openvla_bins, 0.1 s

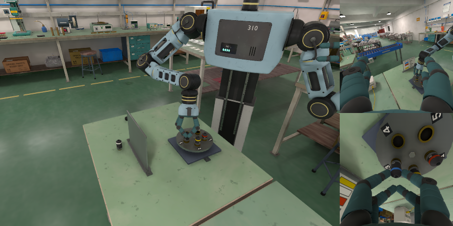R 74 89 827, -3 97 22, 100 3 -2, 18, tips 18 -17 131, 19 17 131, -19 6 127, -19 -6 127. L 449 -153 507, -100 5 1, -1 -37 93, 112, tips 19 66 131, 19 -66 131, -19 -66 131, -19 66 131. Base. Camera 596, 2 -86 -51

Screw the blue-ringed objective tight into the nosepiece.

128 128 128 128 125 126 7 128 125 129 128 133 130 128 130 129 128 126 129 128 128 128 128 128 128 255 128 128 128 128 128 128 128 128 128 128 128 128 128 128 128
